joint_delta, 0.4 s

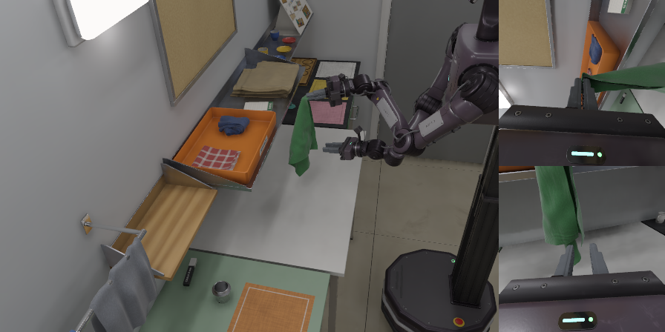R joints 19 -4 -71 65 73 -24 19, 568 15 249, 96 -19 -19, -19 -98 0, 25. L joints 36 -7 -59 85 84 -38 -106, 640 23 490, 94 31 -14, -13 -4 -99, 2. Torso joints 945. Base. Camera 362 1566 1324, 27 -76 -59, -96 -28 -8

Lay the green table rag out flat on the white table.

R527480522443471496526497 L500500500499500501500498 B500500500
